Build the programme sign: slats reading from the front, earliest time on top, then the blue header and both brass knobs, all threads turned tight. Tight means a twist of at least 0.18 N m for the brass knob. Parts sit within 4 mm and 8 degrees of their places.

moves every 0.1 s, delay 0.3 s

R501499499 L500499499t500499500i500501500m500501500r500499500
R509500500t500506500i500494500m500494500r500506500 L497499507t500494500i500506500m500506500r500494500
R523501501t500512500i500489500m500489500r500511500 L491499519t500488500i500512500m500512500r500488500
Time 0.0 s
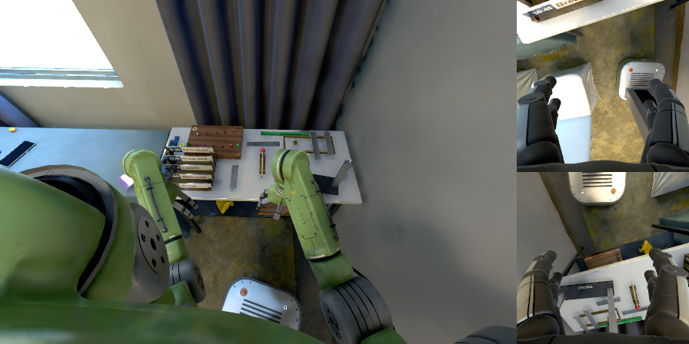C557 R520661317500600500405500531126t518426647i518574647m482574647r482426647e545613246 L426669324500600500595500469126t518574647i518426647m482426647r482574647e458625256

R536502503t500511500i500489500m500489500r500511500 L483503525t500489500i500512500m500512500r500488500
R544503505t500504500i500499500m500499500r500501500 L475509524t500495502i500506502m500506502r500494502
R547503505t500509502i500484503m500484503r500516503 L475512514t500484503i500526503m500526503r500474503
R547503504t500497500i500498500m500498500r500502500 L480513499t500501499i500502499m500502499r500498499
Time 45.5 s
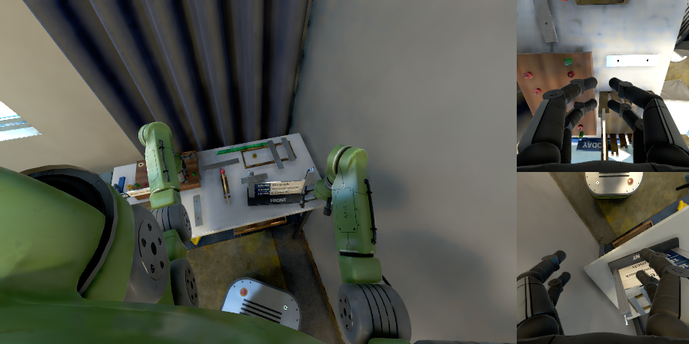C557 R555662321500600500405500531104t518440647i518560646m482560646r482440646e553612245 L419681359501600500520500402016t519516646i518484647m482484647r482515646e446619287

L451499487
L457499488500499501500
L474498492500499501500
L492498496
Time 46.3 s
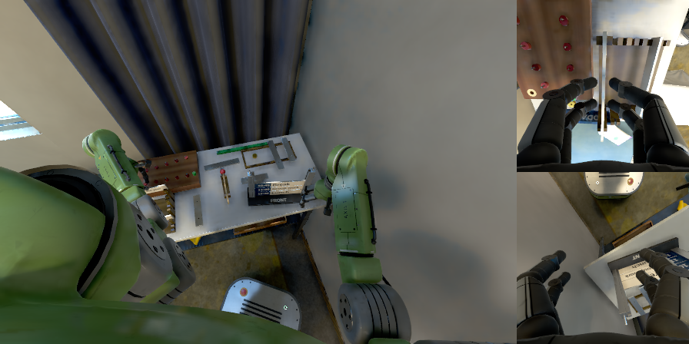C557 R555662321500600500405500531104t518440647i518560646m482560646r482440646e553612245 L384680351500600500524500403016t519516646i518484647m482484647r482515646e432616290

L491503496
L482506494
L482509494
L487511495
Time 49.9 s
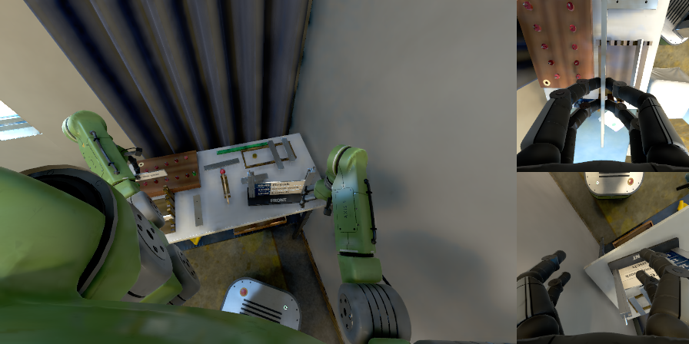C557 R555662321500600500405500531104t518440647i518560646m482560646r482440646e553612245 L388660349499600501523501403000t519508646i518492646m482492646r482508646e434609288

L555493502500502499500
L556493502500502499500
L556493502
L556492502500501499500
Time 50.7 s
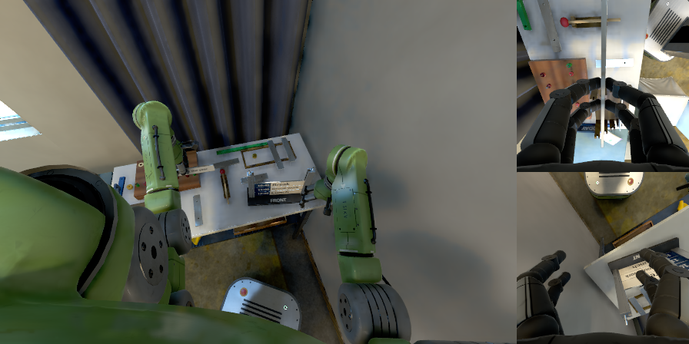C557 R555662321500600500405500531104t518440647i518560646m482560646r482440646e553612245 L435654352499600500517500402000t519508646i518492646m482492646r482508646e453606278

L555493501500502499500
L555492501500502499500
L555492501
L555493500500502499500
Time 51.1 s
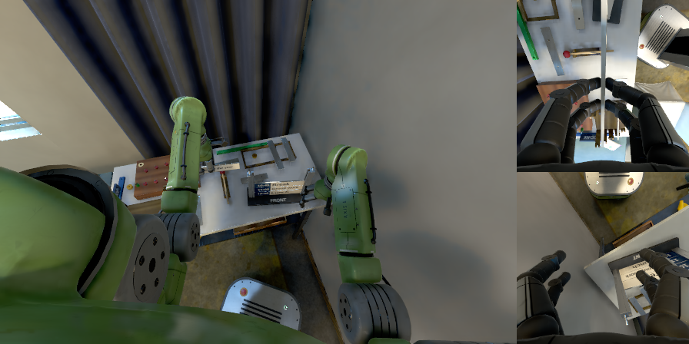C557 R555662321500600500405500531104t518440647i518560646m482560646r482440646e553612245 L458651353499600500514500401000t519508646i518492646m482492646r482508646e458604277

L555492500500502499500
L555492500500502499500
L554492501
L554493501500502499500
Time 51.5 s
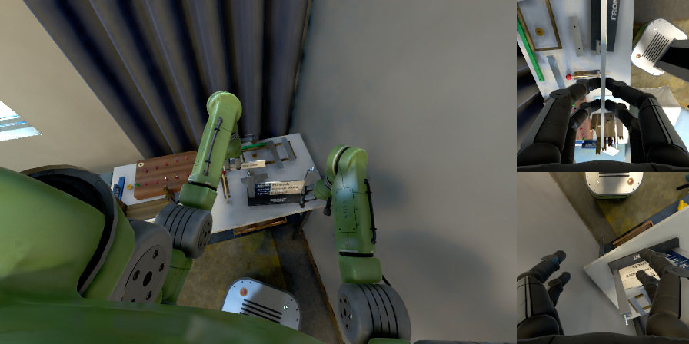C557 R555662321500600500405500531104t518440647i518560646m482560646r482440646e553612245 L482648354499600500512500401000t519508646i518492646m482492646r482508646e464602281

L554495500i500521489m500521489r500479489
L549507500500502499500
L542519500
L526527500
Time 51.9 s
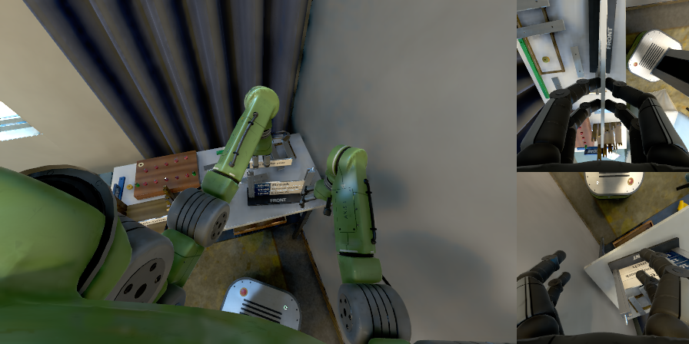C557 R555662321500600500405500531104t518440647i518560646m482560646r482440646e552612245 L506645355499600500509500400000t519508646i518492646m482492646r482508646e473597287

L510528500
L500519499
hold
hold
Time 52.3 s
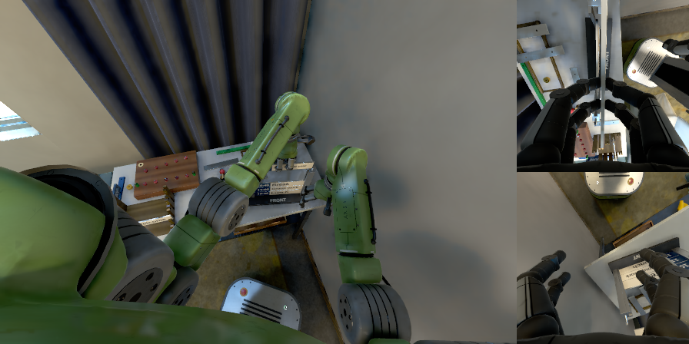C557 R555662321500600500405500531104t518440647i518560646m482560646r482440646e552612244 L523652355499600499507499400000t519508646i518492646m482492646r482508646e481598291

hold
hold
hold
L500499504501501498500
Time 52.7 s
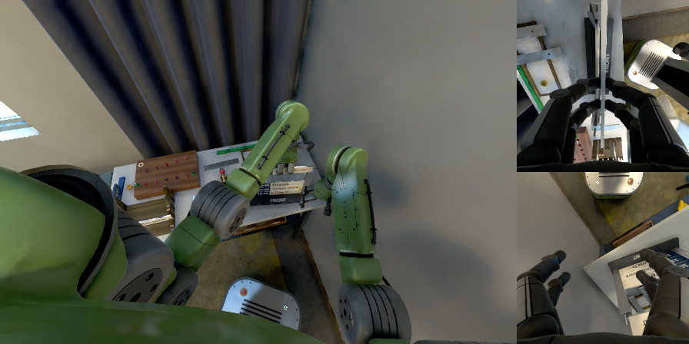C557 R555662321500600500405500531104t518440647i518560646m482560646r482440646e552612244 L524657355500600500507500400000t519508646i518492646m482492646r482508646e481600291

L500498508501502495500
L500498508
L499500506
L499503504
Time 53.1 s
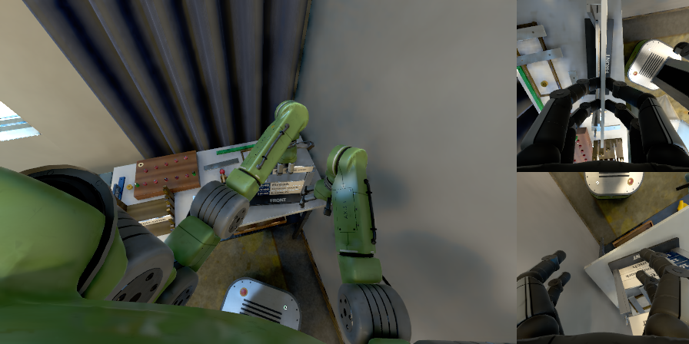C557 R555662321500600500405500531104t518440647i518560646m482560646r482440646e552612245 L524657356501600500507500400000t519508646i518492646m482492646r482508646e481601291

L500505500500500499500
L500506499
L499506499
L496505498
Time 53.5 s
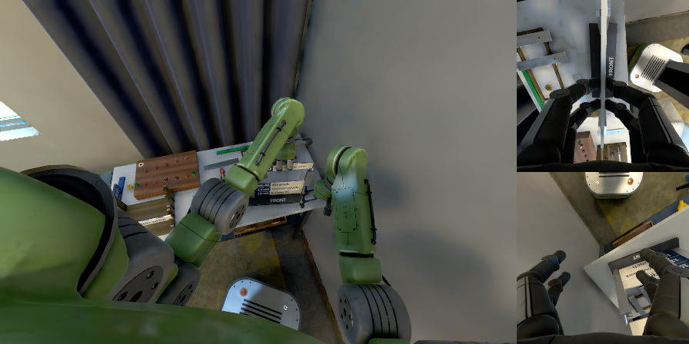C557 R555662321500600500405500531104t518440647i518560646m482560646r482440646e552612244 L524658359504600500505500400000t519508646i518492646m482492646r482508646e481601293

L495504498
L497505499501500501500
L500506499500500503500
L501508499500500504500
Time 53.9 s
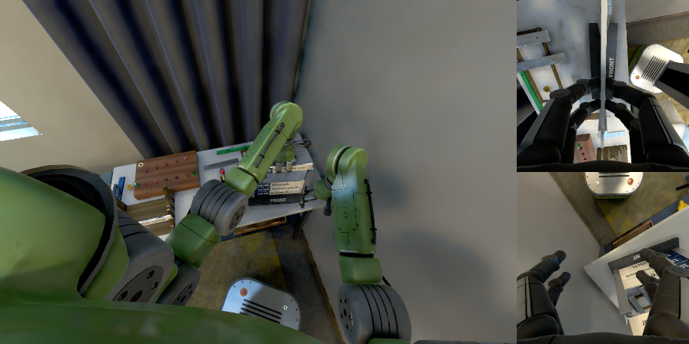C557 R555662321500600500405500531104t518440647i518560646m482560646r482440646e552612244 L523660359505600500505500400000t519508646i518492646m482492646r482508646e480602293

L501509499500500503500
L501505499
hold
hold
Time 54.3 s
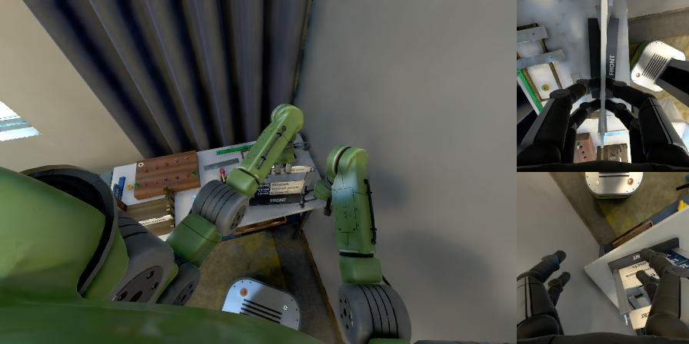C557 R555662321500600500405500531104t518440647i518560646m482560646r482440646e552612245 L523663359502600500505500400000t519508646i518492646m482492646r482508646e481603293

hold
hold
L500513499
L500526499
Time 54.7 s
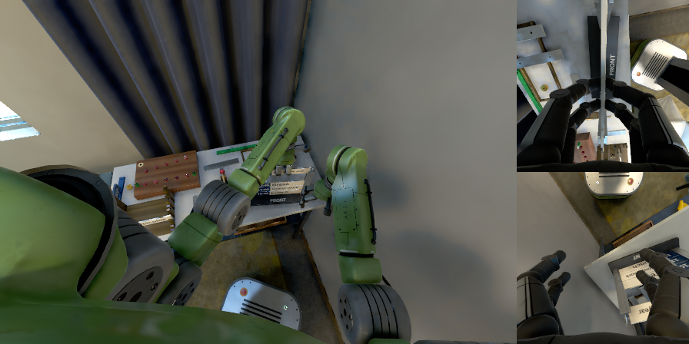C557 R555662321500600500405500531104t518440647i518560646m482560646r482440646e552612244 L523665359501600500505500400000t519508646i518492646m482492646r482508646e481604293

L499529499
L500525500
L500519499
L499512499t500488495i500516493m500516493r500483492
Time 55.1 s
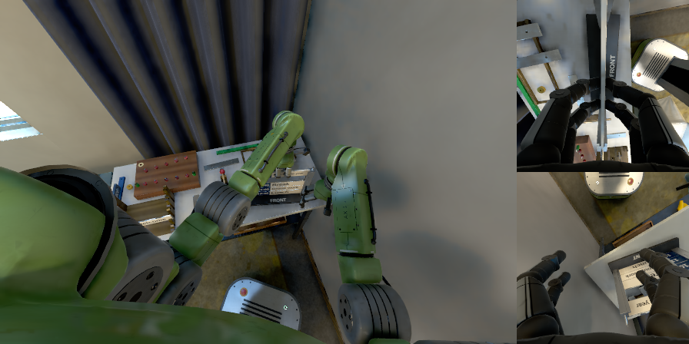C557 R555662321500600500405500531104t518440647i518560646m482560646r482440646e552612245 L523671359501600500505500400000t519508646i518492646m482492646r482508646e482606294

L499506499t500496498i500506498m500506498r500494498
Lt500501500i500499500m500499500r500501500
Lt500501500m500499500r500501500
Lt500502500i500498500m500498500r500502500
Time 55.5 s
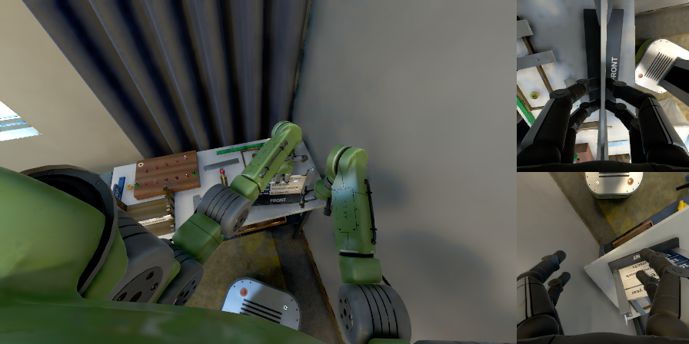C557 R555662321500600500405500531104t518440647i518560646m482560646r482440646e552612244 L524680359501600500505500400000t519508646i518492646m482492646r482508646e482609294

Lt500502500i500498500m500498500r500502500
Lt500505500i500495500m500494500r500505500
Lt500505500i500495500r500505500
Lr500503500
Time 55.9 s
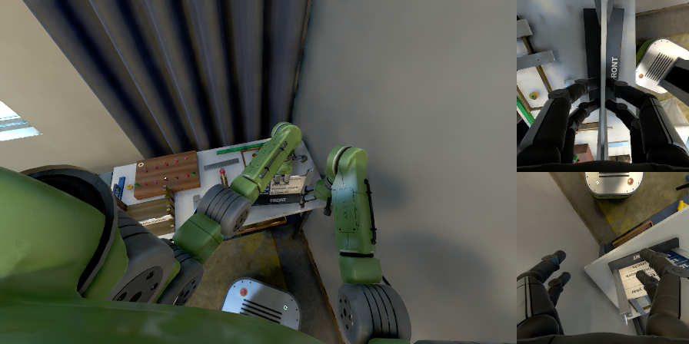C557 R555662321500600500405500531104t518440647i518560646m482560646r482440646e552612245 L523680359501600500505500400004t519510646i518490646m482490647r482511646e482609294

Lr500502500
hold
hold
hold
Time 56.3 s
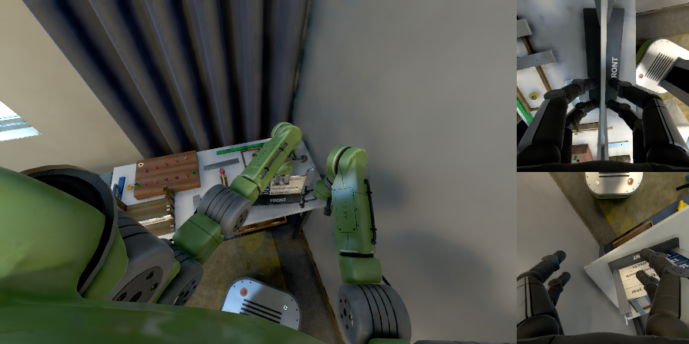C557 R555662321500600500405500531104t518440647i518560646m482560646r482440646e552612244 L523680359501600500505500400014t519515646i518485647m482485647r482515646e482609294

hold
L500482499
L500464498
L500452498
L498449498
L490450498
